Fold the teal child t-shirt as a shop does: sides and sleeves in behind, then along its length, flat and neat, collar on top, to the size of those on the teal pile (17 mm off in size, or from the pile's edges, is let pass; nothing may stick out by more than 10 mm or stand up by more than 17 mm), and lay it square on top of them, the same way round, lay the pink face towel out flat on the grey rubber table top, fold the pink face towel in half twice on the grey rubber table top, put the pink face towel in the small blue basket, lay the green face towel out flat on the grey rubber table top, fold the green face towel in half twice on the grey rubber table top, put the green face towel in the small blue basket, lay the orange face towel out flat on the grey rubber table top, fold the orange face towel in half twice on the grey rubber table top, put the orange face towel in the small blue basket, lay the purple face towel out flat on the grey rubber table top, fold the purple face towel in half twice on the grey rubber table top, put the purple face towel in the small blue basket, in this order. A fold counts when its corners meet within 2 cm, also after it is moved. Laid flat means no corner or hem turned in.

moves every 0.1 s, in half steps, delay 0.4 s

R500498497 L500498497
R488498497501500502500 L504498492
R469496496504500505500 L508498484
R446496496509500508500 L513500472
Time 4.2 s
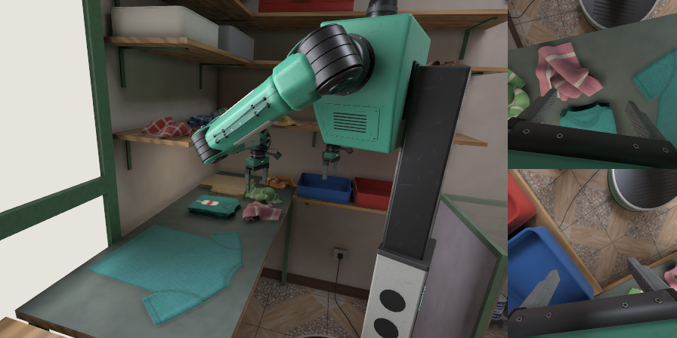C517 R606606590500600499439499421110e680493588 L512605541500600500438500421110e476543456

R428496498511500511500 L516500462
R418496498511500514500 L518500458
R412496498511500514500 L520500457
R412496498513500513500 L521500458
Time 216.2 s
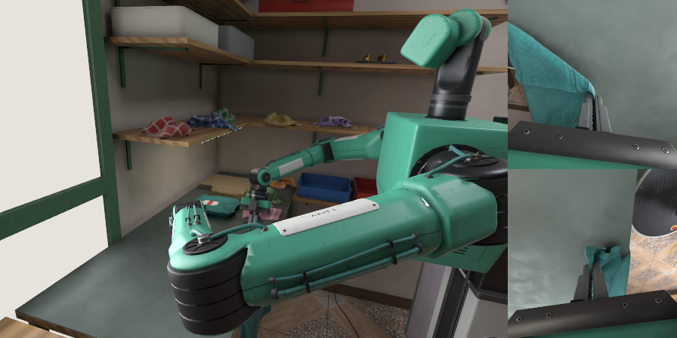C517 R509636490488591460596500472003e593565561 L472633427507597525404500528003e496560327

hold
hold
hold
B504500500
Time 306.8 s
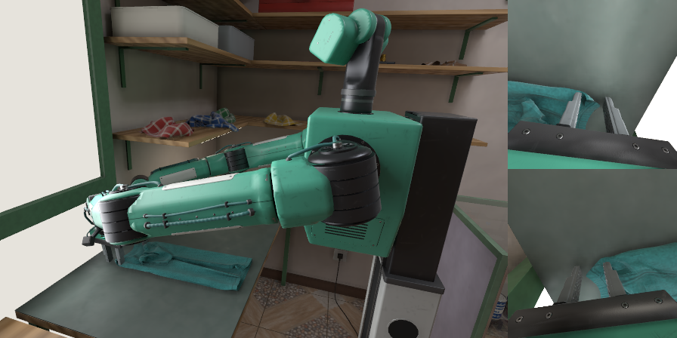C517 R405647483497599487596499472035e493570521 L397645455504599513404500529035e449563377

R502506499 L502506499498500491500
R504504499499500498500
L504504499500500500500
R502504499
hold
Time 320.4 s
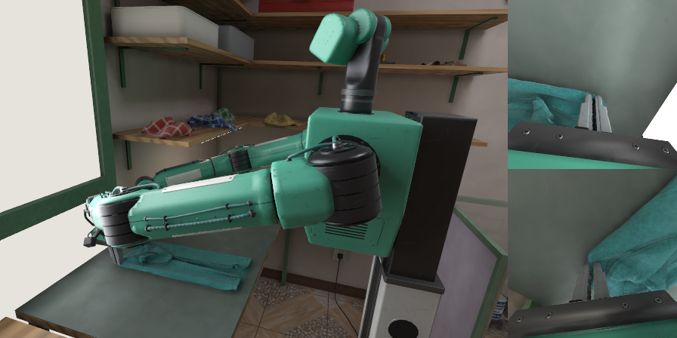C517 R412647481499599485568490428006e496572526 L400646454509599512404506528003e449564376

hold
R504508499
hold
hold
R504506499
hold
hold
R504508499
hold
hold
hold
R504506499
L504508499
hold
R504508499 L503506498
hold
hold
hold
R504506499
hold
R504508499
hold
hold
hold
R504506499
hold
R504508499
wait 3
R504506499
hold
R504508499
hold
hold
R504498499504498505500 L506496498501500504500
R506486498507496509500 L506486498502500509500
R508472497509494515500 L508470497503500513500
R510460497512492519495 L509456495505500516500
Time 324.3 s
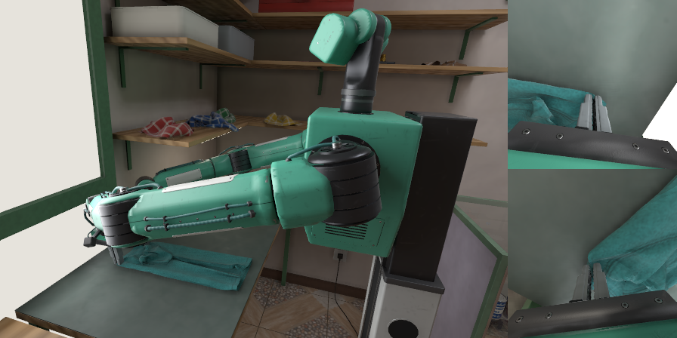C517 R412647481499599485568490428006e496572526 L400646454510599512404506528003e449565376

R513456497514492517500 L512454496506500518500
R515458496514492517500 L515456496505500519500
R515462496514492517500 L515458496505500519500
R515464496514492515500 L518460496506500518500e494470469
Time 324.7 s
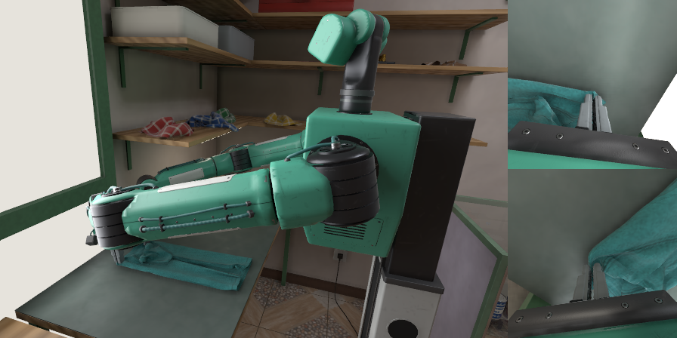C517 R413644480493599490571498429005e498571530 L401643454504599513404500528003e448562371

R515472496511494511500 L516468495505500514500
R510480497509496508500 L512478496503500510500
R507490499 L509490498502500506500
R503496500
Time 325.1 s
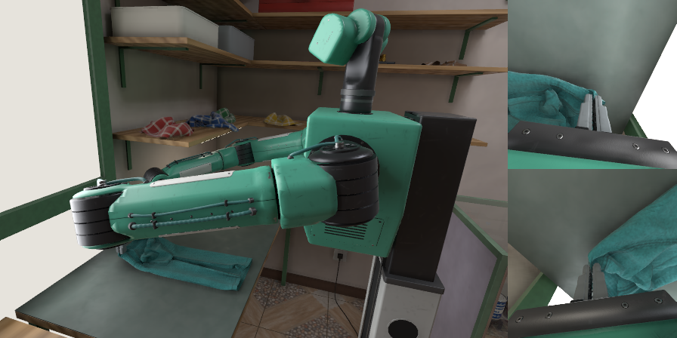C517 R415635480480598499574514434003e501566536 L403633453489598517405485528003e446556361

hold
hold
hold
hold
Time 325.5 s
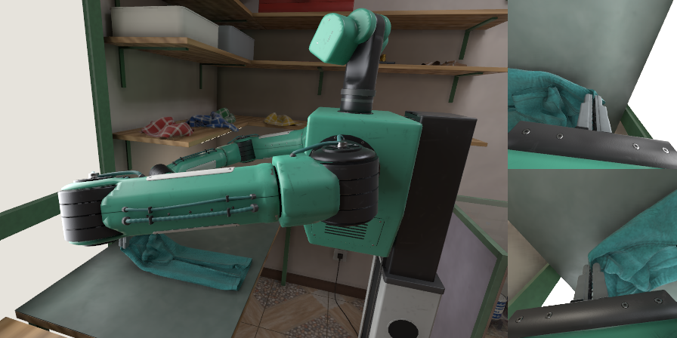C517 R418631479474596504575523438003e501563538 L406629453481596520407476527003e445552357

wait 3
R509488498505498506500 L508486497502500506500
R515474496509494511500e504484512 L515472496503500513500
R522462493511492517500e506478518 L525460493505500519500
R529458492513490520500 L532454493507502522500
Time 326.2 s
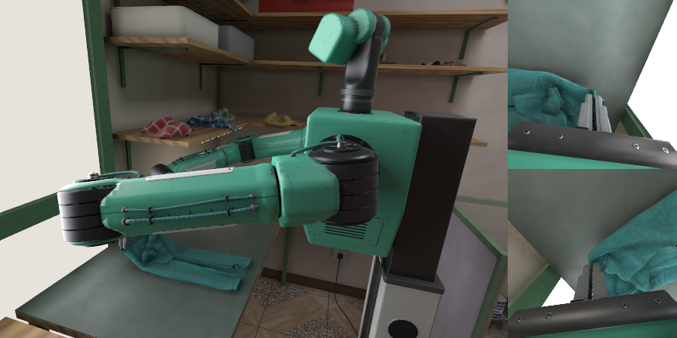C517 R417631479474596504575523438003e501563538 L406629453481596520407476527003e445552356

R537460492516490521500 L538456491507500522500
R540464489515490519500 L543460490506500524500
R541468491515488519500 L547466489506500524500
R544472488513488520500 L549468488507500522500
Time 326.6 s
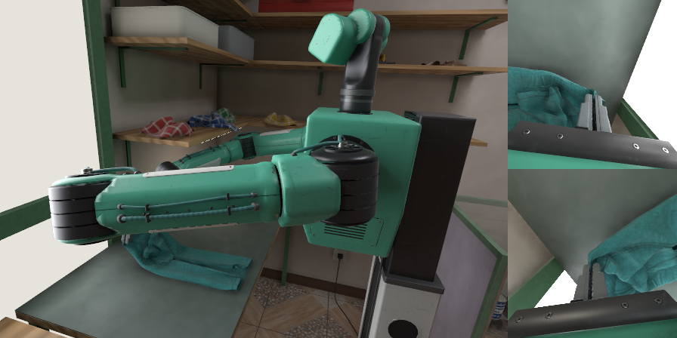C517 R420627478466594508575532442003e502560541 L409624452473594522409468527003e445548352

R547474489512490519500 L551472488506500521500e502492483
R547478489511490517500 L551476488505500519500
R537484492508492514500 L541482491504500515500
R526490495506494508500 L529490495505500509500
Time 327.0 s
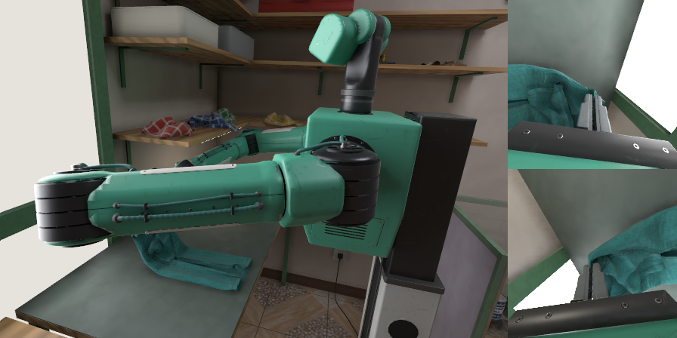C517 R428619476451586514573549453003e506557546 L418615450457586527417451525003e445545345

R515494496 L515494496
R506498498501500502500
R502498499
hold
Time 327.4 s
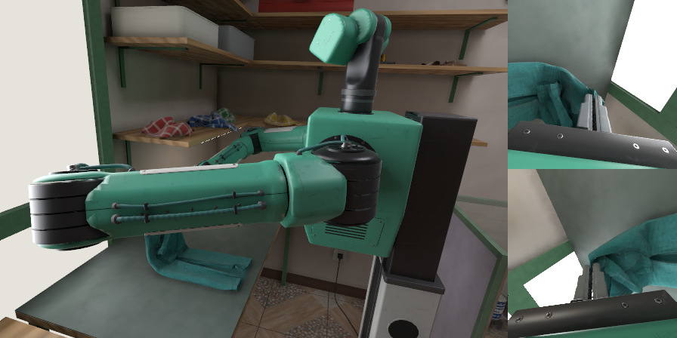C517 R438614474439578516569562462003e509556549 L428610447445578530424438523003e446544342

hold
hold
hold
B495500500
B483499500
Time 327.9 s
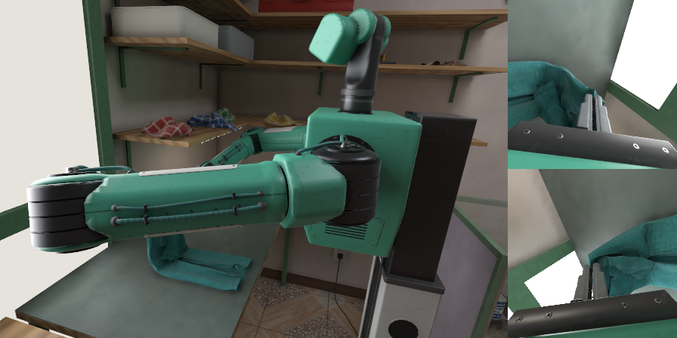C517 R439614474438577517568563464003e509556550 L429610447444577531425437522003e446545341

B468498499
L512492499500500503500 B455498499
B448498499
B446498499
B451498499
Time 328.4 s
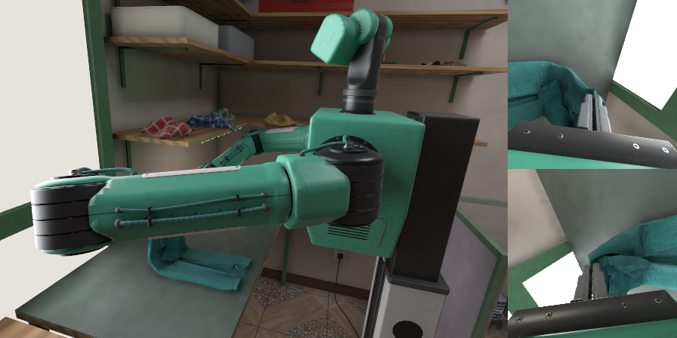C517 R443615473439577517569563463003e512556549 L433611446445577531425438522003e449545340

B461498500
B475498500
hold
hold
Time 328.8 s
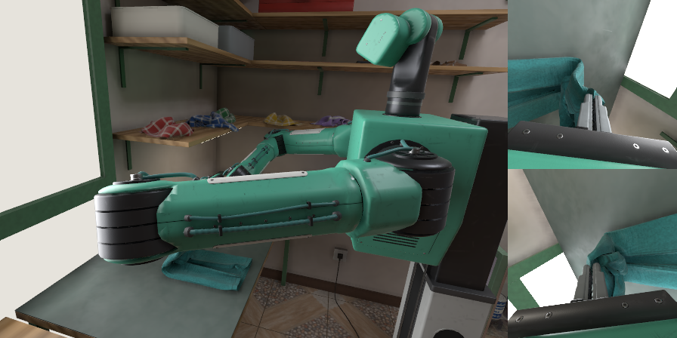C517 R467613468438576517568564463003e533556544 L457609441444576531426436522003e469545336

hold
hold
hold
hold
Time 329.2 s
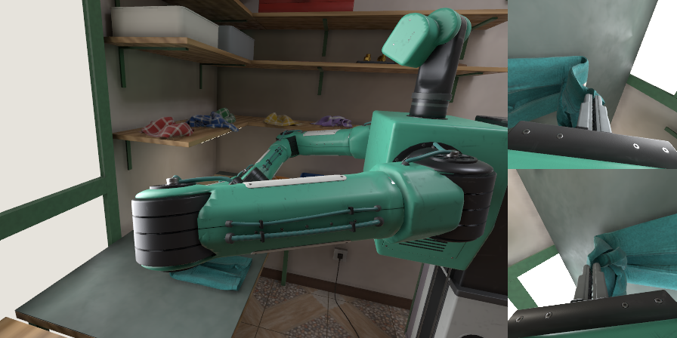C517 R475613466438576517568563463003e545557541 L465609439444577531426437522003e481545334

hold
hold
hold
hold
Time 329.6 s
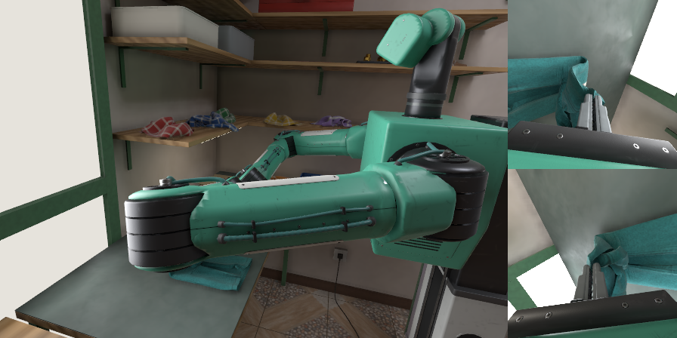C517 R475613466438577517568563463003e544556542 L465610439444577531426437522003e481545334

R503496500503496508500 L504496499502500506500
R503496500505494514500 L506496498504500515500
R503498500508490519500 L510498497506500521500
R504498499511488524500 L513498497507500525500
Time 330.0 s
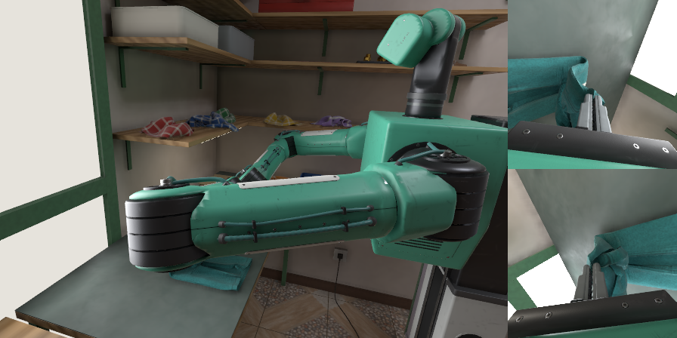C517 R474614466438577517568563463003e545556542 L464610439444577531426437522003e481545334

R509500498512486526500 L518500494508500527500
R513502497512486526500 L524502494508500527500
R516504495511486527500 L528504493508500527500
R519504495510488525500 L528504493508500527500e503528513
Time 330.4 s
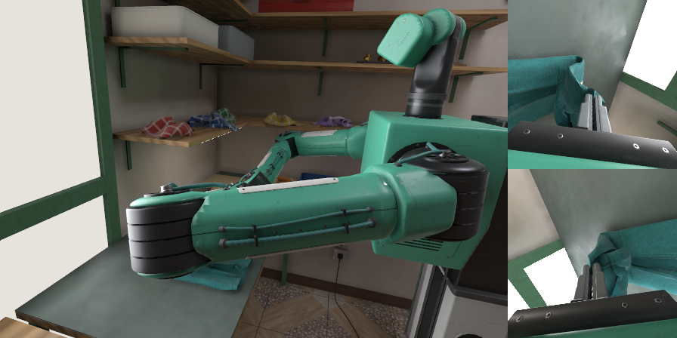C517 R475614466429568517563572470003e546557543 L466610439436569534434428520003e481547334

R524508494510490523500 L532508493508500524500
R531514494508490519500e511516504 L538516491506500521500
R538522491505492516500e511522501 L544524488504500515500
R541528488504494512500 L547530489504498512500
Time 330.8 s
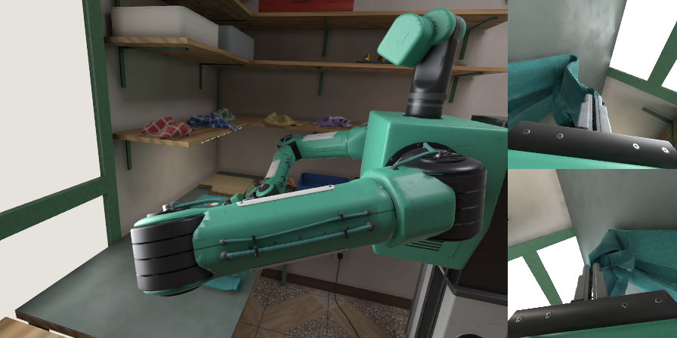C517 R477614466416552513549585482003e549561544 L471610438423552537450415515003e482554334

R541534488503494510500 L545536490503498510500
R538534491503494508500 L540536489502500509500
R528528493502494506500 L529530492502500506500
R516518495501496504500 L521520494502500506500
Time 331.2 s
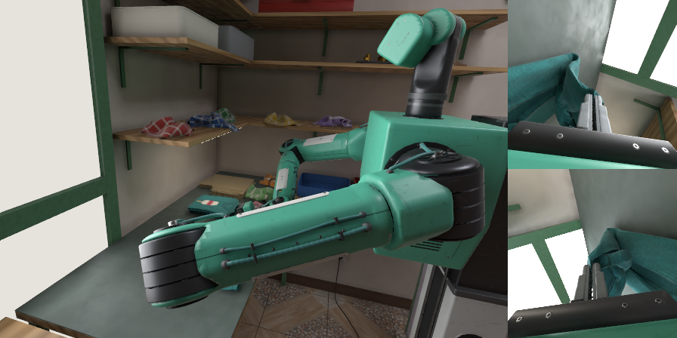C517 R484618464409539510538592490003e552566545 L479615436417540539462408511003e483561337

R510510497 L512512496e501506507
L503502498
hold
hold
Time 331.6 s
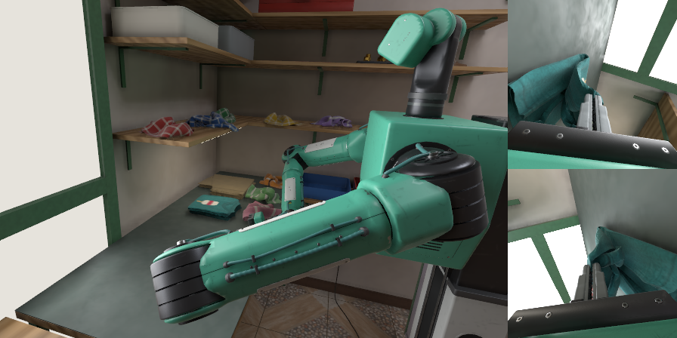C517 R491624463406534507534594492003e555573545 L486621434415534540467406510003e485571340

hold
hold
hold
hold
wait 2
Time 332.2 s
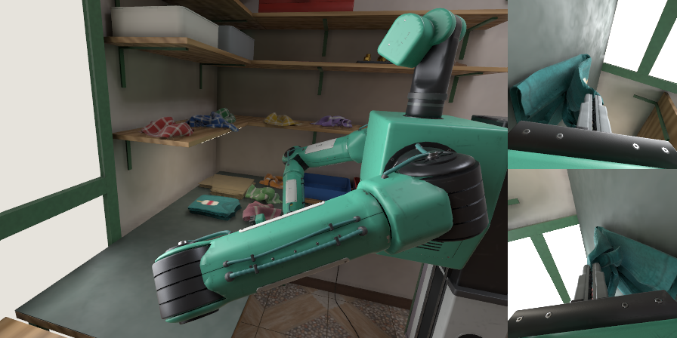C517 R492626462406534506533594493003e556574545 L487623434414533540468406509003e485572341

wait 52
L502500499
R504504499501500502500 L506504498
R508510497501498502500 L510510497
R510516497500498503500 L512518496
R513520497501496504500 L515522496501500502500
R515522496e502510496 L515524496
R514522495501496502500e499508496 L515524496500500503500
R512522496e502510496 L514526495500500503500
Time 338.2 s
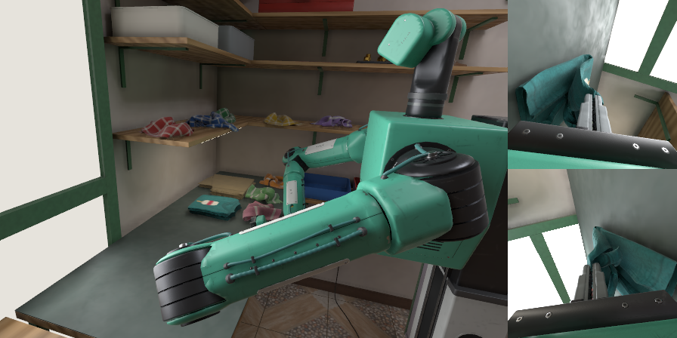C517 R492628462406533506533594493003e556575545 L488625433414533540468406509003e486573341

R510524497501498502500e505512496 L512526496e515530493
R512522496500496503500e505510496 L512526496e521540481
R513520497 L514526495
R510514500500496500500 L512520496
